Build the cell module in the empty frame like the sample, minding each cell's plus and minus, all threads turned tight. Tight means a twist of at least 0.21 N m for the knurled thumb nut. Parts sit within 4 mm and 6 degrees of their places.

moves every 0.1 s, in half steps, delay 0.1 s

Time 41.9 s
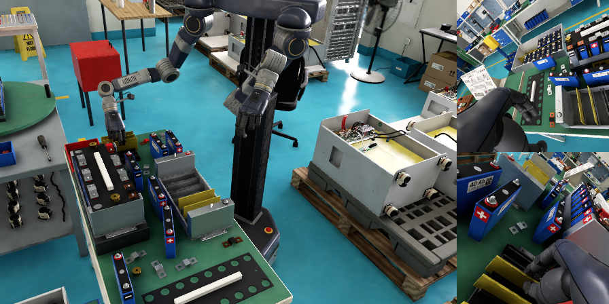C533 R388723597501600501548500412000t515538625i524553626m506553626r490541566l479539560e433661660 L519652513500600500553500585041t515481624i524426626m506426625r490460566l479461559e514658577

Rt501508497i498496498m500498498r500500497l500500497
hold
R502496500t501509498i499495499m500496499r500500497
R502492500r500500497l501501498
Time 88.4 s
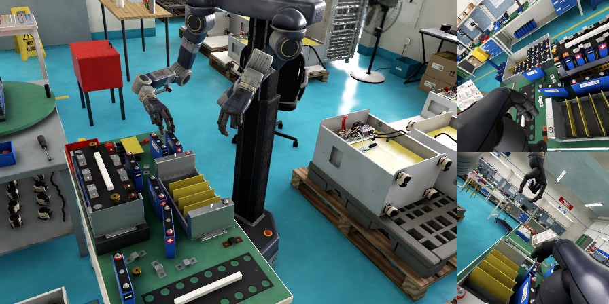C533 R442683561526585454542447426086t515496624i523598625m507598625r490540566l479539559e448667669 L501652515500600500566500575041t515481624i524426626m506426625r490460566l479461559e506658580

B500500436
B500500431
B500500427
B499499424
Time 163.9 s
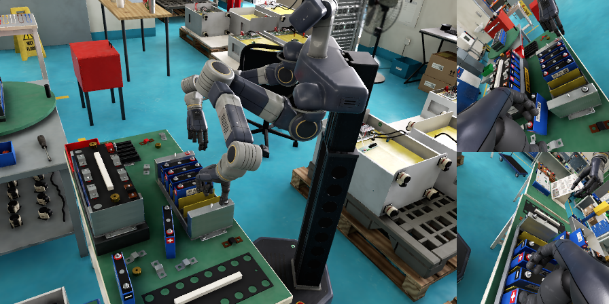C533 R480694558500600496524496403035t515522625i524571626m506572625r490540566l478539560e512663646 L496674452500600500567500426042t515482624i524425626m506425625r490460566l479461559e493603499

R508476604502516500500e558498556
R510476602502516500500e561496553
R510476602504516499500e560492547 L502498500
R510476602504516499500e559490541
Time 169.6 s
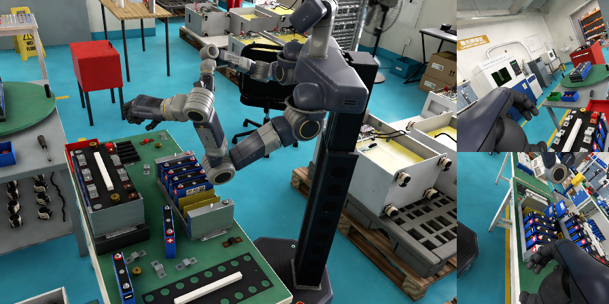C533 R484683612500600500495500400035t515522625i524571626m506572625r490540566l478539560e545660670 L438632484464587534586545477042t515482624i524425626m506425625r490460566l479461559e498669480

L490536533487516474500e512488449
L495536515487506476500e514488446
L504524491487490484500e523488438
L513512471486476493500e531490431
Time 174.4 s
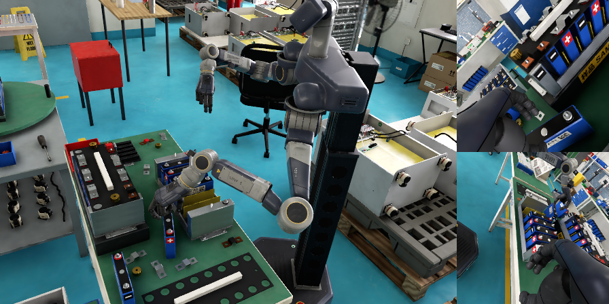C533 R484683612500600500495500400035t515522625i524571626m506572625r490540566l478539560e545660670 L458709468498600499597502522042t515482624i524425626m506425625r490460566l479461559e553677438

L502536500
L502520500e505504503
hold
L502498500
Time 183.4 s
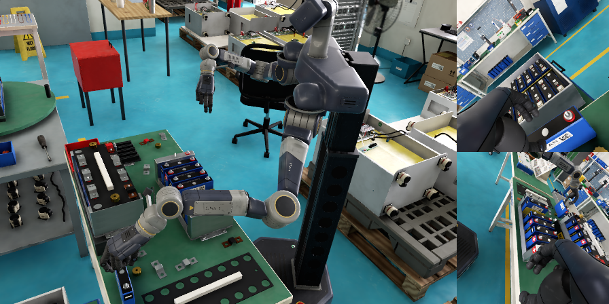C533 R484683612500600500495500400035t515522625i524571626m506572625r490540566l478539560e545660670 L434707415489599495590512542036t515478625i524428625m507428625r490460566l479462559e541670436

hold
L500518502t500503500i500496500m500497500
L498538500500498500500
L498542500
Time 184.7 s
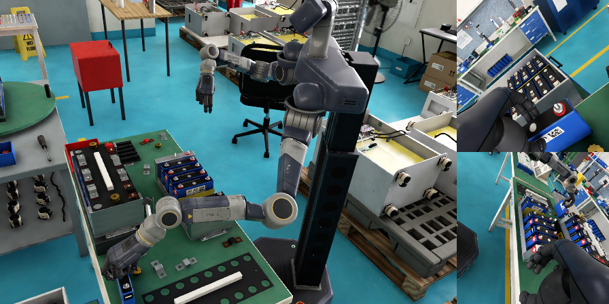C533 R484683612500600500495500400035t515522625i524571626m506572625r490540566l478539560e545660670 L433716416489599495589512543033t515476625i524429625m507429625r490460566l479462559e541674439

Lt500498500m500505500
Lt500501500i500505500
Li500505500m499500500
Lt500492498i499502499m499503499l500499500
Lt502478494i498508497m499509496r500500498l500499498
Lt503467488i498514495m500515494r500500497l501500497
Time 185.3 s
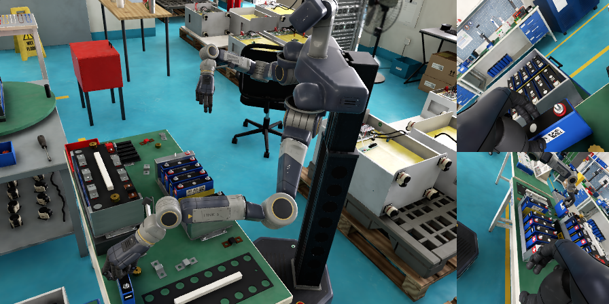C533 R484683612500600500495500400035t515522625i524571626m506572625r490540566l478539560e545660670 L433716416489599495589512543028t515475624i524433625m506433625r490460566l479461559e541674439

L504486499t504466487i498516495m500516493l501500497
L502466500r500500497l501499497
L500446500498500502500r500500497l501500498e497476486
L500434502l500500498
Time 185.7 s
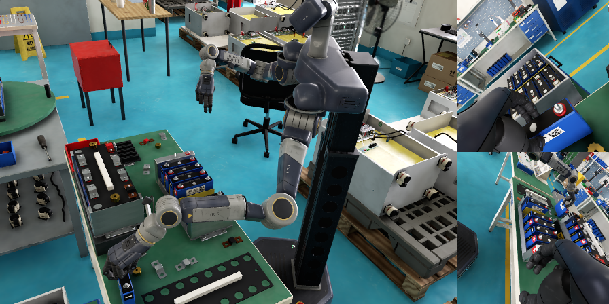C533 R483683611500600500495500400035t515522625i524571626m506572625r490540566l478539560e545660670 L433713415490599495589511543025t515473624i524434625m507434625r490460562l479460555e541672438

L505440503r500500497l500500498
hold
L503484504
Lr500499498l500499498
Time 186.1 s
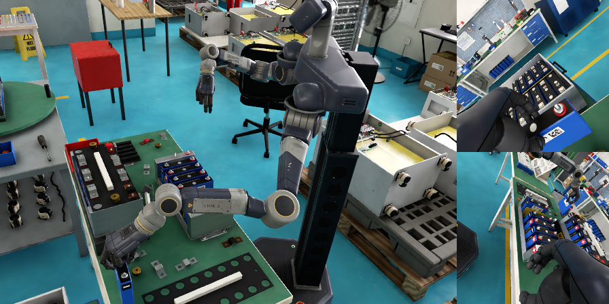C533 R484683612500600500495500400035t515522625i524571626m506572625r490540566l478539560e545660670 L434705415489599495589512543025t515473624i524434625m507434625r490460559l479460553e541669436

hold
hold
Lt503467487r499499499l500499499
L505490503
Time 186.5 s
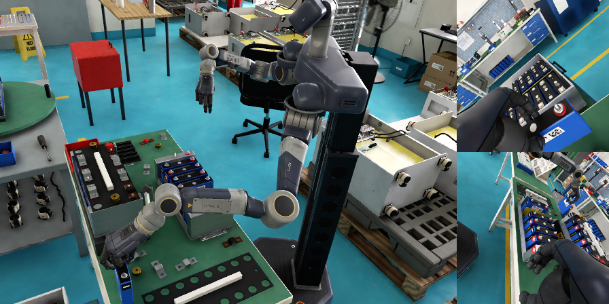C533 R484683611500600500495500400035t515522625i524571626m506572625r490540566l478539560e545660670 L433705416489599495589512543025t515473624i524434625m507434625r490459557l479459551e541669436

hold
Lr500499499
L503490504
hold
L503486504
L505464505
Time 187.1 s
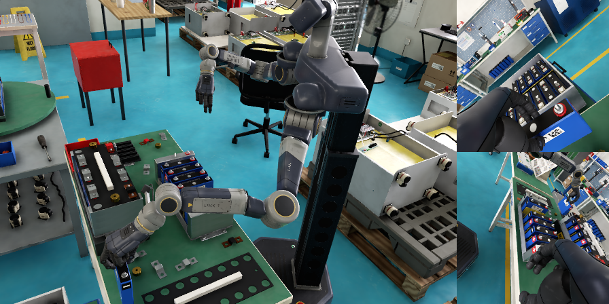C533 R484683611500600500495500400035t515522625i524571626m506572625r490540566l478539560e545660670 L434705416489599495589512543025t515473624i524434625m507434625r490458556l478459551e541669436

L508440511500504500500
L521420537500518500500
L540414570500532500500e527478480
L555432595500544500500e540492484
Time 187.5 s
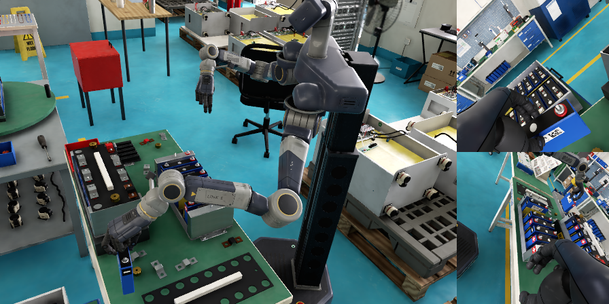C533 R483683611500600500495500400035t515522625i524571626m506572625r490540566l478539560e545660670 L438690424488599496594512531025t515473624i523434625m507434625r490458556l478459551e544665433

L562456608500552498500e541504492
L565470614502556498500e536510499
L564472616502556498500e531510500
L564474618502556498500e518508500
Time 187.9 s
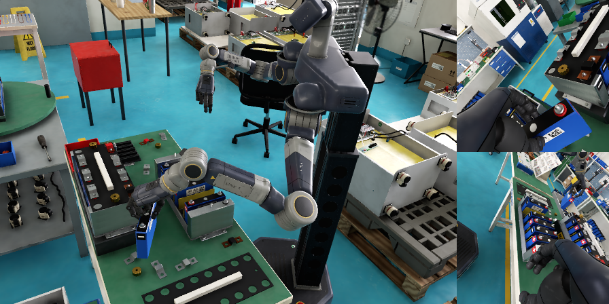C533 R484683612500600500495500400035t515522625i524571626m506572625r490540566l478539560e545660670 L451683448488599500599511491025t515473624i523434625m507434625r490458556l478459551e553667432

L564474618502556498500e512504500
L566474617502556498500e504500499
L566474617502558498500e497498496
L564474616502558498500e483496497
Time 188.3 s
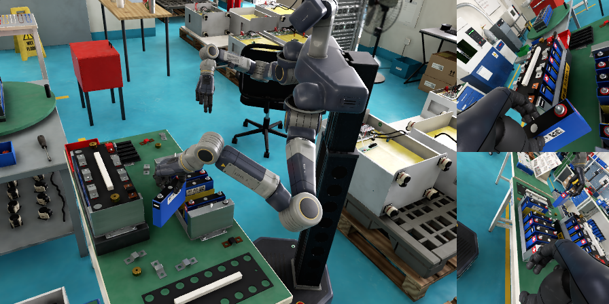C533 R484683612500600500495500400035t515522625i524571626m506572625r490540566l478539560e545660670 L465679474491599505586510450025t515473624i523434625m507434625r490458556l478459551e554668432

L564474616502556498500e471494500
L564486616502556498500e466502505
L561506610502554500500e467510511
L547542582502540500500e487530519
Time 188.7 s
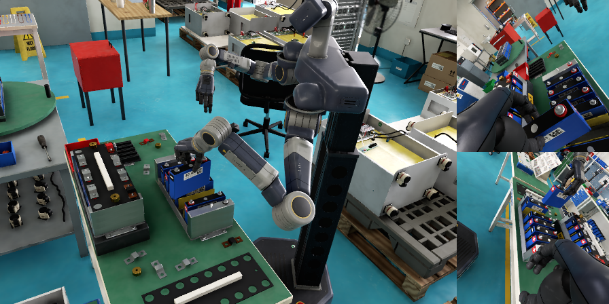C533 R484683612500600500495500400035t515522625i524571626m506572625r490540566l478539560e545660670 L478678499494600507558510419025t515473624i523434625m507434625r490458556l478459551e548668434

L529568551502524500500e509544525
L514566522e521542522
L505548505500502500500e519528515
L504522499e508512509
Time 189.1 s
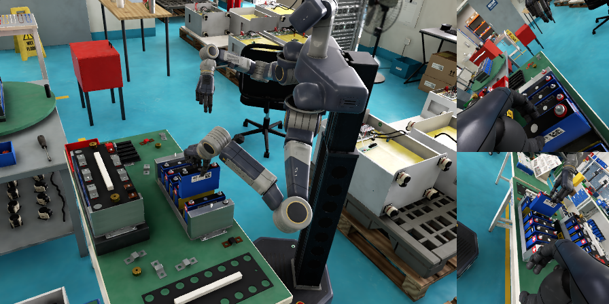C533 R484683612500600500495500400035t515522625i524571626m506572625r490540566l478539560e545660670 L482692505495600508549510413025t514473624i523434625m507434625r490458556l478459551e552677438

Le500502502
L502494502
hold
hold
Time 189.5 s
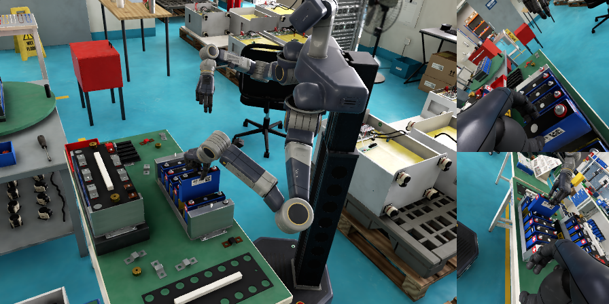C533 R484683612500600500495500400035t515522625i524571626m506572625r490540566l478539560e545660670 L482693506495600508549509413025t514473624i523434625m507434625r490458556l478459551e553678439

hold
hold
L504494497
Lt505467487i499514496m498516493r500499499
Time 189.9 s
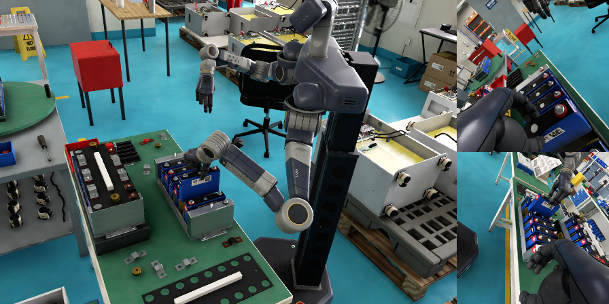C533 R484683612500600500495500400035t515522625i524571626m506572625r490540566l478539560e545660670 L482693505495600508549509413025t514473624i523434625m507434625r490458556l478459551e553678439

hold
hold
L502518502498500498500
L502540502
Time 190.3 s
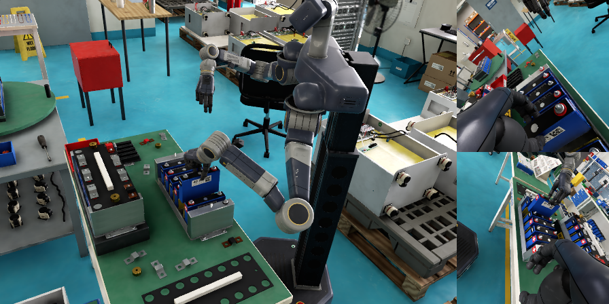C533 R484683612500600500495500400035t515522625i524571626m506572625r490540566l478539560e545660670 L482696505496600507549508413025t515473624i524434625m506434625r490457556l478459551e553678439

L504548499498500498500e516518511
L504546499498500500500e518516511
L502540500e516516511
L504532499e513514512
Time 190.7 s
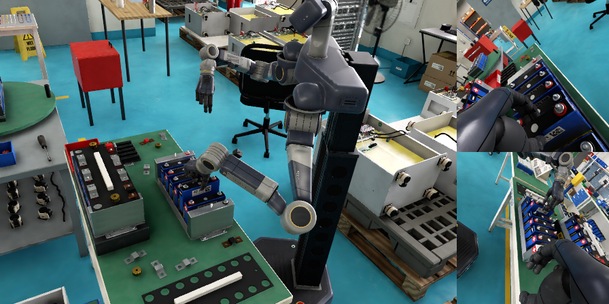C533 R484683612500600500495500400035t515522625i524571626m506572625r490540566l478539560e545660670 L482706505496600506549507413025t516473624i524433625m506434625r490457556l478459551e557682442

L504528499e510512510
L507534503e508512511
L503516504e505506505
hold
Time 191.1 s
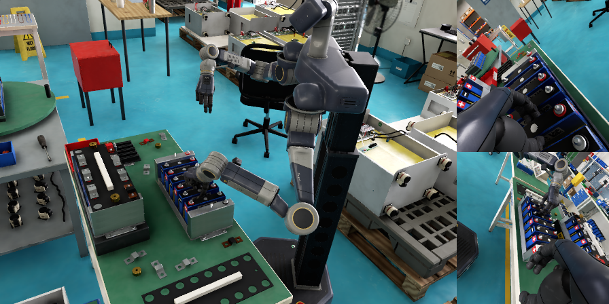C533 R484683612500600500495500400035t515522625i524571626m506572625r490540566l478539560e545660670 L482713505496600506549508413024t514473624i525434625m506434625r490457556l478459551e560685444

hold
hold
L502502502t502483495i499508498m500508497
Lt500499500i500500501m500500501
Lt500501500i500498500m500498500
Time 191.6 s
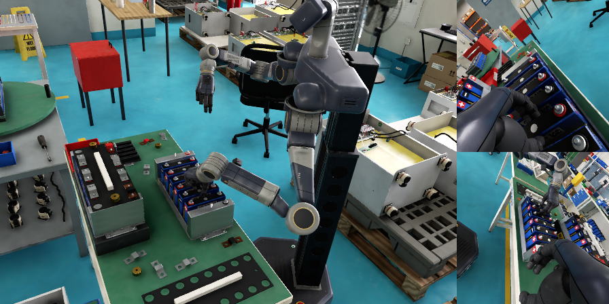C533 R484683612500600500495500400035t515522625i524571626m506572625r490540566l478539560e544660670 L482713505495600507549508413025t514474624i525434625m506434625r490457556l478459551e561685445

Lt500502500i500497500m500497500
Lt500502499i500496499m500495499
L502500500498500498500t501505499i500496499m500493500r500501502l500501501
Lt501504500i499497500m500492501r500503503l500502505
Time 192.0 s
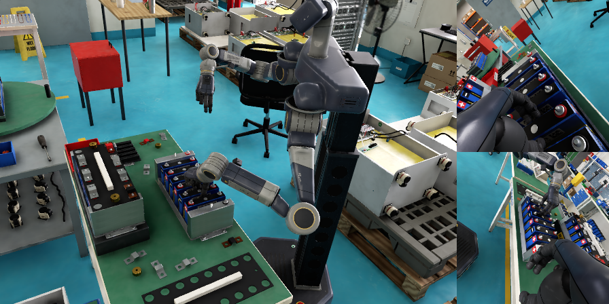C533 R484683612500600500495500400035t515522625i524571626m506572625r490540566l478539560e544660670 L482713505496600507549508413030t514476624i525430625m506432624r490457556l478459551e560685445

Lm501492501r500502506l501502505
L504490499t501503501m501492502r500501504l501502504
L504470497m501493502l501500504
L504452481m500495501r500500502
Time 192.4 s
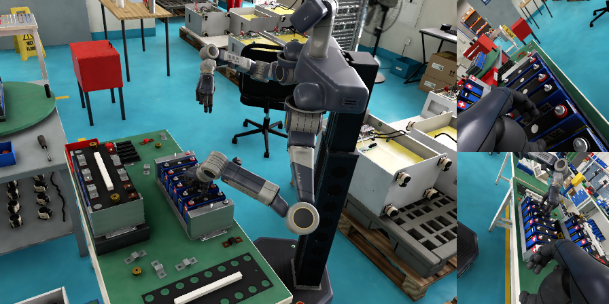C533 R484683612500600500495500400035t515522625i524571626m506572625r490540566l478539560e544660670 L482711505496600506549507413037t515478624i524428626m507425625r490460561l479461556e559684444

L509442453m500502500r500500502l500500503
L514454426500500498500t500499500m500505499r500500502
L516482407498500498500r500500502
L517504399498500498500r500500502e543484490
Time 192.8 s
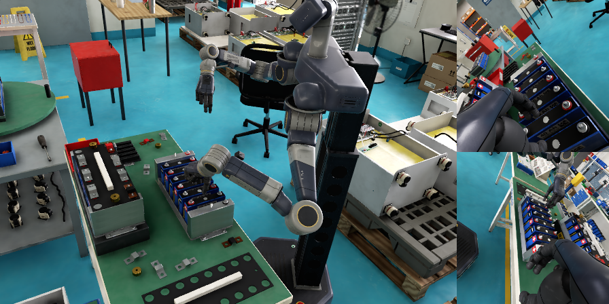C533 R484683612500600500495500400035t515522625i524571626m506572625r490540566l478539560e545660670 L484701493496600505549506413038t515479625i524428626m507426625r490460564l479461559e564680440

L516514397498502498500r500500502e541484492
L516518397498502498500e533486493
L517518399498500498500e526488495
L519518398498500498500e519486492
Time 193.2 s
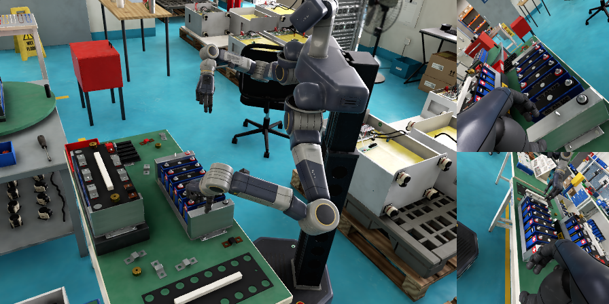C533 R484683612500600500495500400035t515522625i524571626m506572625r490540566l478539560e545660670 L487705470497600504549505413037t515479625i524428626m507427625r490460566l479461559e572677438

L519516398498500498500
L517516399498500498500
L517516399497500496500
L517520399e495476485
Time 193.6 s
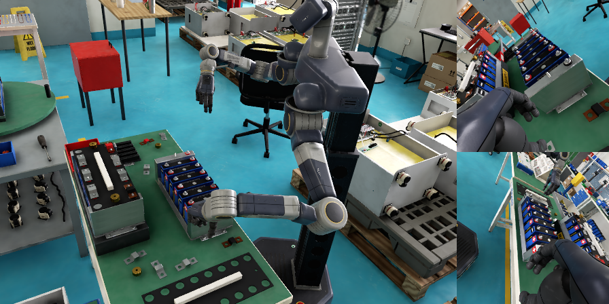C533 R484683612500600500495500400035t515522625i524571626m506572625r490540566l478539560e544660670 L491708447499600503549503413037t515479625i524428626m507427625r490460566l479461559e574674436

L515526401496502499500e491474484
L515540411e486484489
L514560426
L511568451498500498500
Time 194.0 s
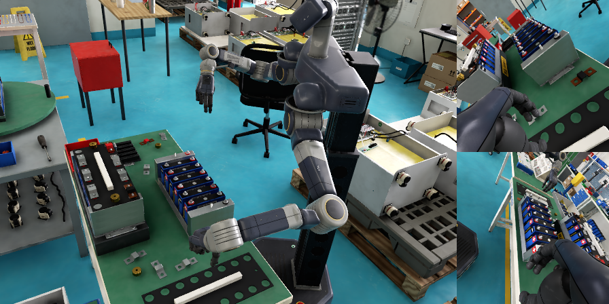C533 R484683612500600500495500400035t515522625i524571626m506572625r490540566l478539560e544660670 L494716426500600502548502412037t515479625i524428626m507427625r490460566l479461559e571670434

L506562478
L503542495
L500516502
hold
